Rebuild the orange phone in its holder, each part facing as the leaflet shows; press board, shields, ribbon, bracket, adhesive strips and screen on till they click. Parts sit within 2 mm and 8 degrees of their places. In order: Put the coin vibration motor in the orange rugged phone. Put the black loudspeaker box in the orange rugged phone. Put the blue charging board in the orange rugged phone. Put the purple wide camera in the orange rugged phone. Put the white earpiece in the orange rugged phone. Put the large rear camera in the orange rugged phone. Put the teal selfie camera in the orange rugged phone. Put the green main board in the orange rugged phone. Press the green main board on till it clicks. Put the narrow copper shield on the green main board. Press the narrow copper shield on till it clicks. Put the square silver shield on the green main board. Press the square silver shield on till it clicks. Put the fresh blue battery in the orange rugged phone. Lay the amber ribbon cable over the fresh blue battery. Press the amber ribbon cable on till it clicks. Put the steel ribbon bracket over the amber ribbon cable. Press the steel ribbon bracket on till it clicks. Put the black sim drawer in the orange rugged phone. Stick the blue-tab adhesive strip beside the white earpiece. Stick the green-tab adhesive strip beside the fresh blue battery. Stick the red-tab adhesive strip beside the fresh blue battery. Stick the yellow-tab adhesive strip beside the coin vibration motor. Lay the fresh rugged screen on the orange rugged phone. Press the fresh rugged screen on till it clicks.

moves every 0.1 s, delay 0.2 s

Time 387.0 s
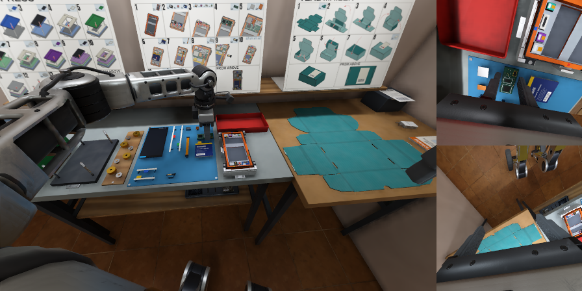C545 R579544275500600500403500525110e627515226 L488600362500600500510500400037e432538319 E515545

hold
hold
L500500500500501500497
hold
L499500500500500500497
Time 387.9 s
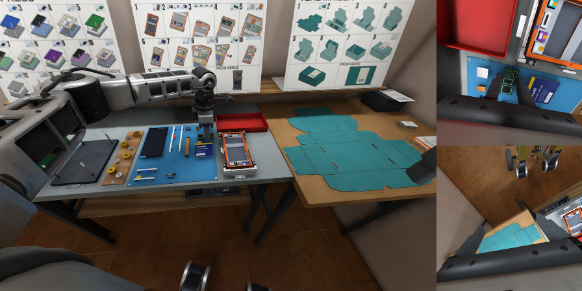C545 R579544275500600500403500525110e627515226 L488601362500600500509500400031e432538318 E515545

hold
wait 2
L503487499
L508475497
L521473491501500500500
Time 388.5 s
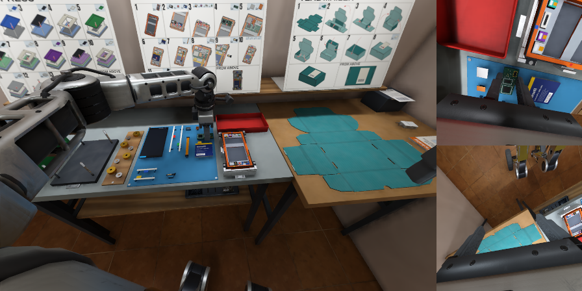C545 R579544275500600500403500525110e627515226 L488601362500600500509500400030e432538318 E515545

L534479486
L542488483501500500500
L543496483501500500500
L538502485501500500500
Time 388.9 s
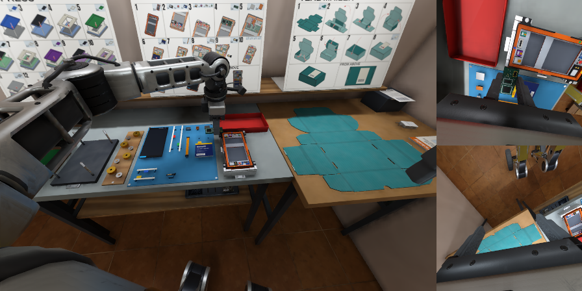C545 R579544275500600500403500525110e627515226 L500590358500600501509501400030e436534320 E515545

L530506488501500500500
L517510492
L505512498
L500508500
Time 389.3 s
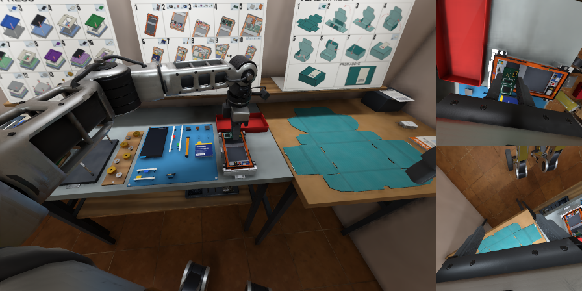C545 R579544275500600500403500525110e626515227 L515592352500600502509502400030e449534320 E515545

hold
hold
L500500500
hold
hold
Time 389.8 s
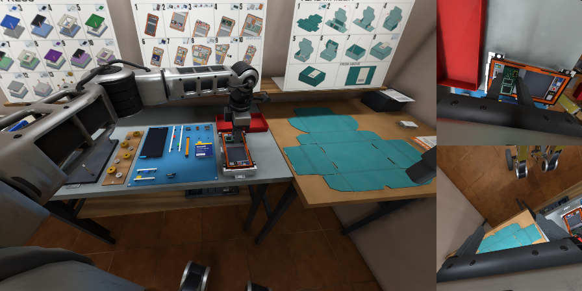C545 R579544275500600500403500525110e627515226 L515594351500600502509503400030e450536320 E515545

hold
L500502500
L500504500
L500504500
L500503500
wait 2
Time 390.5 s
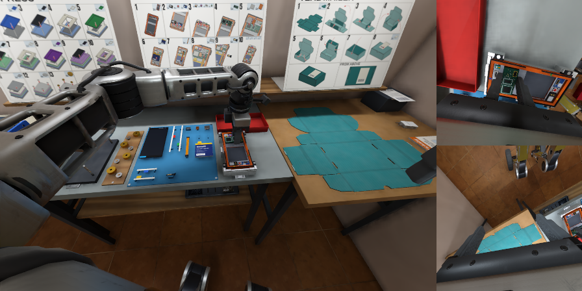C545 R579544275500600500403500525110e627515226 L515596351500600502509502400030e450536320 E515545

hold
L500499500500500500503
hold
hold
hold
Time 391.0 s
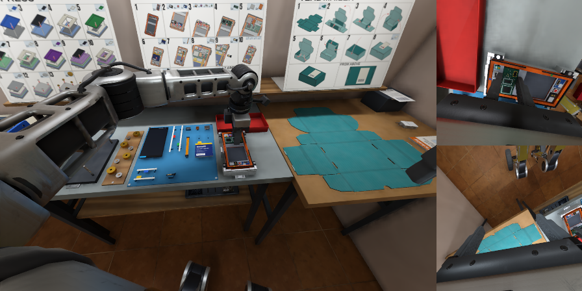C545 R579544275500600500403500525110e627515226 L515596351500600502509502400031e450536320 E515545

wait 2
L500498500
L500496500
L499497500499500500500
L497499500498500500468
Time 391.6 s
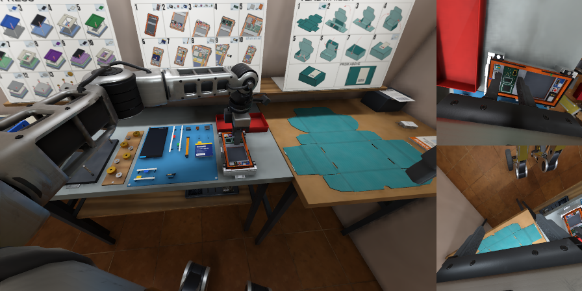C545 R579544275500600500403500525110e627515226 L515595351500600502509502400033e450536320 E515545

L495500500
L496500499499500500500
L498502499
L499505500
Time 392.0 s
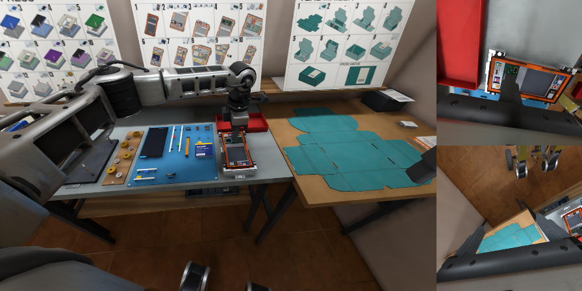C545 R579544275500600500403500525110e627515226 L514595351500600501509501400000e449536320 E515545

L499505501
L500504501
L500504500
L500506500
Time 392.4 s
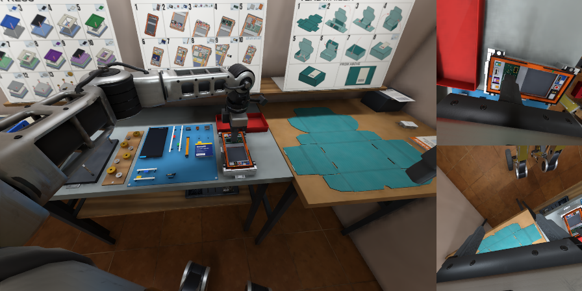C545 R579544275500600500403500525110e627515227 L513596351500600500509500400000e448537320 E515545

L500508500
L500509500499500500500
L500510500
hold
hold
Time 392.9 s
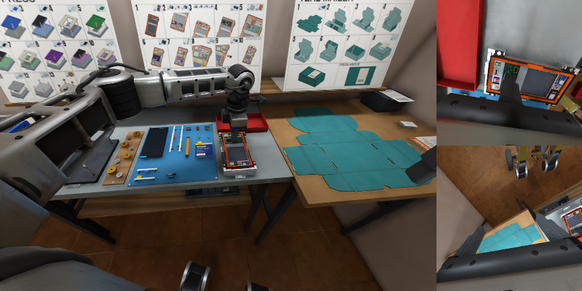C545 R579544275500600500403500525110e627515227 L513596352500600500509500400000e449537321 E515545

hold
L500500500
L498492501500501500519
L490488507500508500500
L480488513500516500500
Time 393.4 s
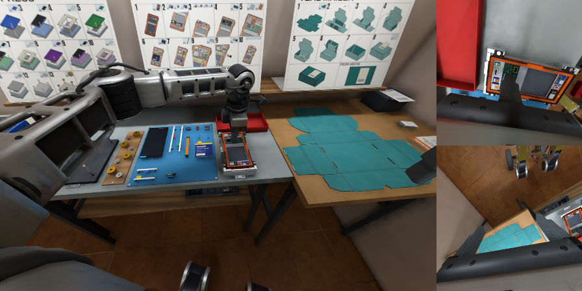C545 R579545274500600500403500525110e626515226 L513596351500600499509499400000e449537320 E515545

L476494516500524500500
L476498516500530500500
L477500515500532500500
L477500515500532500500
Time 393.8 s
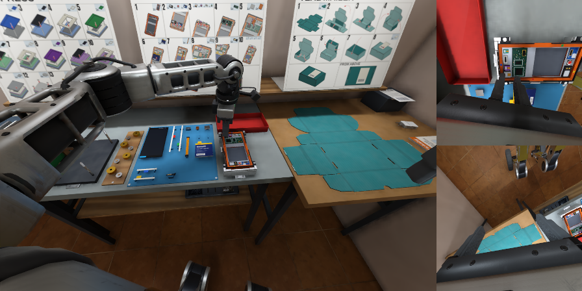C545 R579544275500600500403500525110e627515226 L505592357500600500480500402019e444535320 E515545

L477500515500532500500
L478500515500532500500
L478500515500532500500
L478500514500533500500
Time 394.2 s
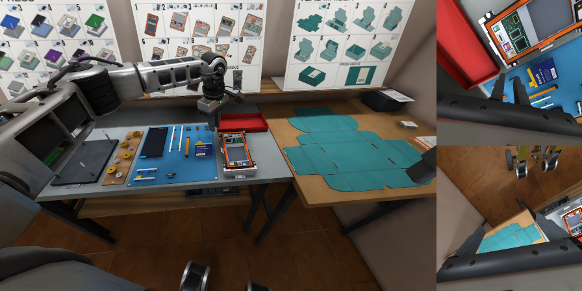C545 R579544275500600500403500525110e627515226 L494592363500600500436500423019e438534320 E515545

L478501514500532500500
L479503514501531500500
L480506514501528501500
L482509512500522501500
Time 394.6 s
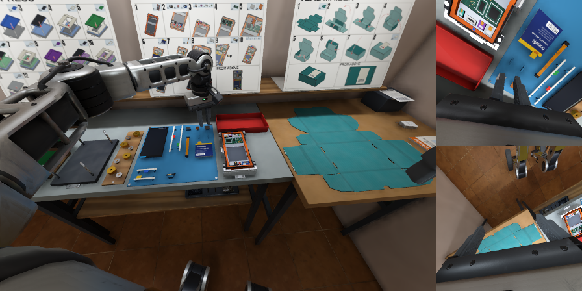C545 R579544275500600500403500525110e627515226 L485592370500600499407500462019e434534319 E515545

L487512508500514500500
L493512504500507500500
L497508502
hold
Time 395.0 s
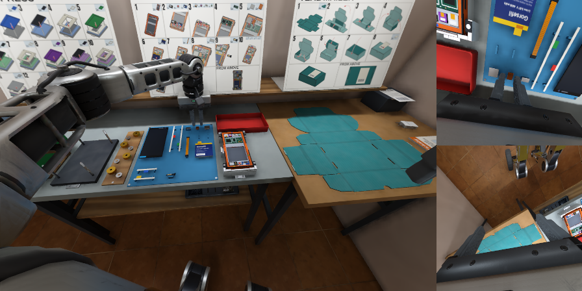C545 R579544275500600500403500525110e627515226 L478597374500600500400500490019e432536319 E515545

hold
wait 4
L500504500
L500507500500499500500
L500508500
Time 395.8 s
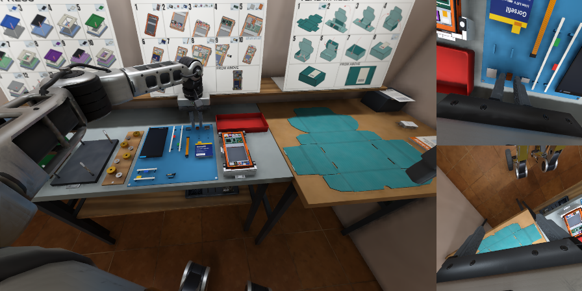C545 R579544275500600500403500525110e627515226 L478598374500600500400500491019e432537319 E515545

L500507500
hold
L500502500
hold
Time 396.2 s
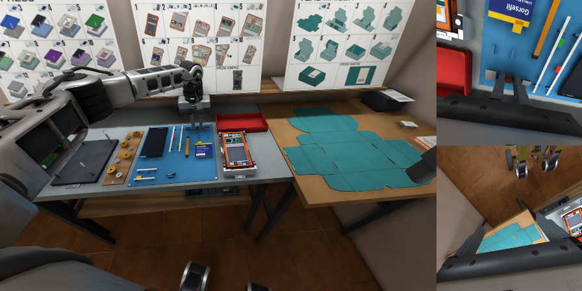C545 R579544275500600500403500525110e627515226 L478601374500600500400500490019e433538319 E515545

hold
hold
L500500500500500500497
hold
L500500500500500500497
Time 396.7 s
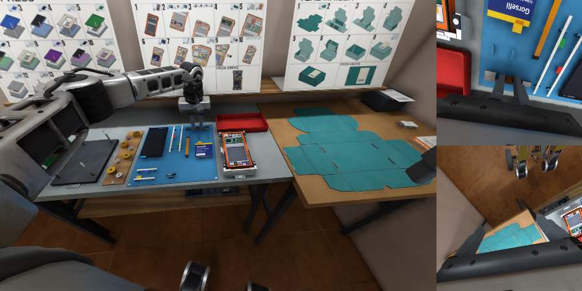C545 R579544275500600500403500525110e627515226 L478602374500600500400500490019e433539319 E515545

hold
L500500500500500500497
hold
hold
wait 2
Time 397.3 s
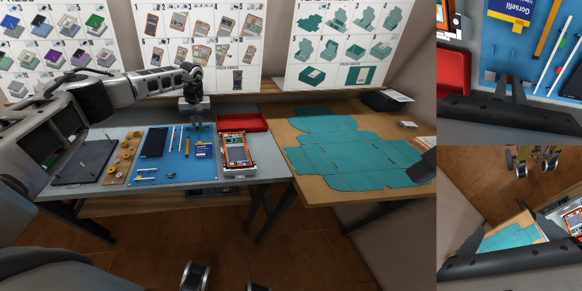C545 R579544275500600500403500525110e627515226 L478602374500600500400500490013e433539319 E515545

hold
L503488498
L508477495
L520476487
L532483479
L540491474
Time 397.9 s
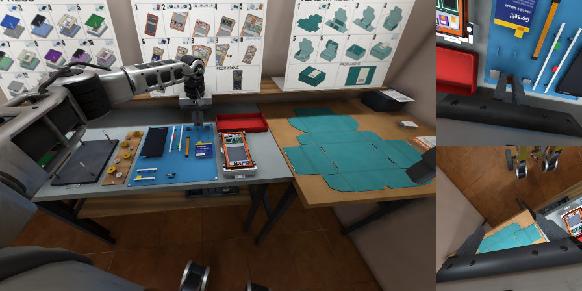C545 R579544275500600500403500525110e627515227 L480595373500600500400500490013e433536319 E515545

L542498472
L542500473e520497502
L541500474
L536500477
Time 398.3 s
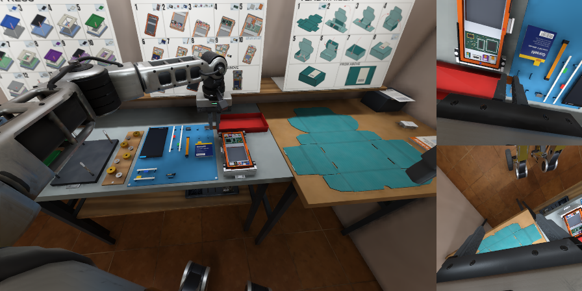C545 R579544275500600500403500525110e627515227 L498592361500600500400500490013e438534320 E515545

L529503481
L518506488
L509508494500501499500
L503506498
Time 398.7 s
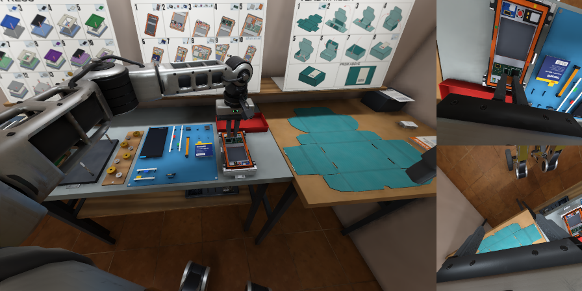C545 R579544275500600500403500525110e626515227 L512593352499600500400499490013e447534320 E515545

hold
hold
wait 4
L500502500
L500504500
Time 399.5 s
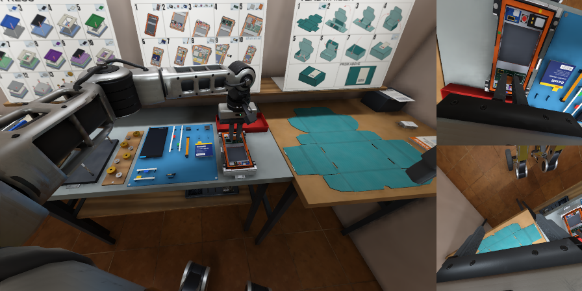C545 R579544275500600500403500525110e627515226 L514594351500600500400500491013e449535320 E515545

L500504500
L500503500
L500502500
hold
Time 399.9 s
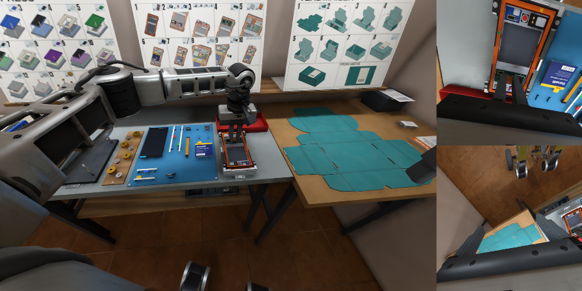C545 R579544275500600500403500525110e627515227 L514596351500600500400500491013e449536320 E515545

hold
L500501500500500500503
hold
L500500500
hold
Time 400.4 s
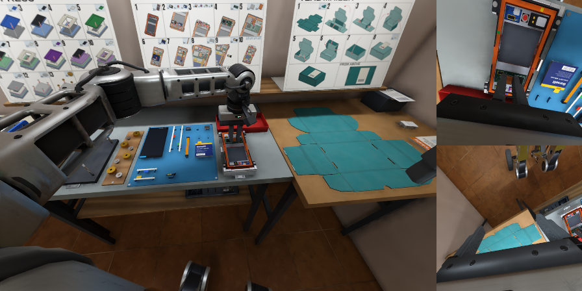C545 R579544275500600500403500525110e627515226 L514596351500600500400500491016e449536320 E515545

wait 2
L500497500
L500494500
L500495501
L501498501500500500485
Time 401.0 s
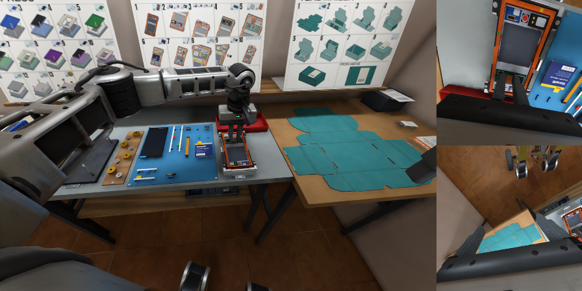C545 R579544275500600500403500525110e627515226 L514595351500600500400500491016e449536320 E515545

L501500501
L501500501
L500502501
L500503500
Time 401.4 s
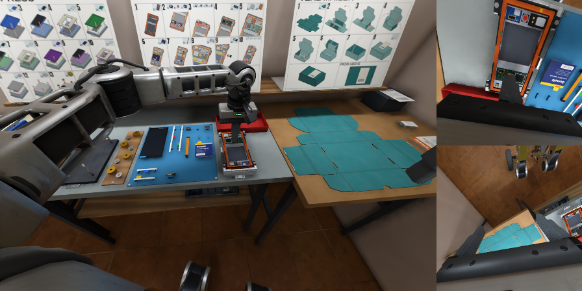C545 R579544275500600500403500525110e626515226 L514594352500600500400500491000e449535320 E515545

L500504500
L500504500
L500504500
L500506500
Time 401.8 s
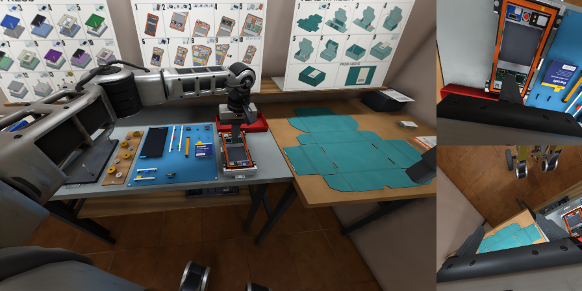C545 R579544275500600500403500525110e627515227 L514595352500600500400500491000e449536320 E515545

L500507500
L500508500
hold
hold
hold
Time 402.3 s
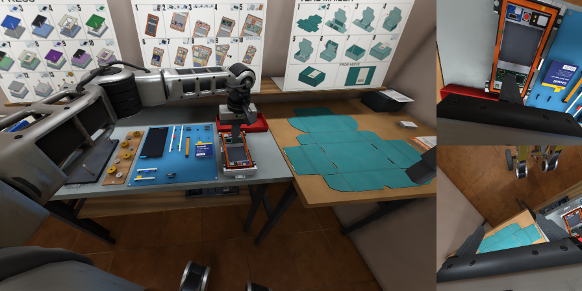C545 R579544275500600500403500525110e627515227 L514596352500600500400500491000e449536321 E515545

L500499501
L498492502500500501528
L489488510
L479489519500499500500
L470494527
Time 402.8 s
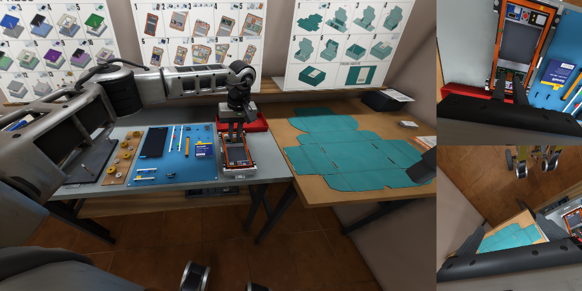C545 R579544275500600500403500525110e626515226 L513594352499600500400499491028e449535320 E515545

L466498531
L465500532
L466502530
L471507525
